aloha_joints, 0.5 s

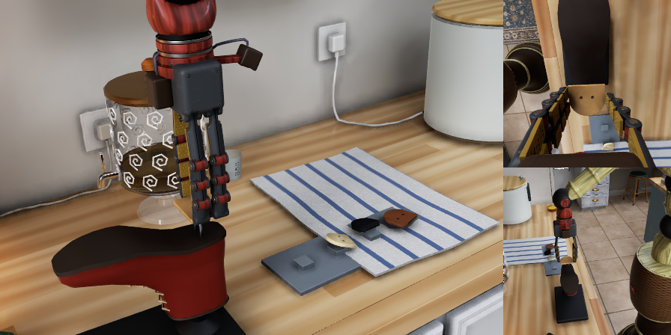R joints -2 6 21 97 0 55 -83, 564 17 222, 1 0 -100, 100 -9 1, 57. Torso joints 284. Camera -60 331 589, 76 -48 -43, -55 -83 -5
[-0.031, 0.105, 0.373, 1.695, 0.001, 0.958, -1.455, 0.43, 0.284]

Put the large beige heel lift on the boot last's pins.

[-0.034, 0.110, 0.378, 1.696, -0.006, 0.951, -1.440, 0.34, 0.284]
